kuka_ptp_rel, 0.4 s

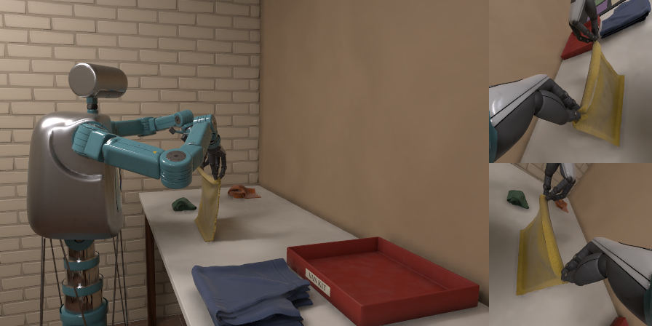R joints 76 42 -55 112 72 -80 18, 492 -126 255, -1 0 -100, 71 70 -1, 0, tips 15 40 125, 21 47 125, 4 53 125. L joints 97 46 -80 111 81 -65 22, 493 117 263, -1 0 -100, -70 71 1, 0, tips 15 -36 125, 22 -50 126, 5 -49 125. Torso joints 325. Base. Camera 96 -1596 520, 32 94 -14, 95 -32 1

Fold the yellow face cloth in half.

R: PTP_REL {A1 -0.95, A2 -3.53, A3 -1.35, A4 -9.78, A5 -1.66, A6 3.51, A7 -6.62}
L: PTP_REL {A1 -2.85, A2 -3.79, A3 -0.59, A4 -9.58, A5 -0.32, A6 2.73, A7 -6.51}
